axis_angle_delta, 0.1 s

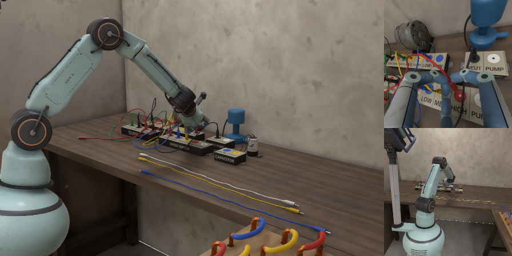R 623 -102 93, 71 35 -61, -19 -74 -65, 4, tips 0 -8 131, 11 7 133, -9 0 130. Base. Camera -681 -1248 560, 72 64 -26, 67 -74 -1

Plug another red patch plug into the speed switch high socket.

position: -0.1 0.1 -1.3; rotation: -0.43 0.58 -0.69 0.1; gripper: 0.0; thumb: 0.0 0.6 -0.4; index: -1.3 -0.8 -1.0; middle: 1.1 -0.2 -0.6
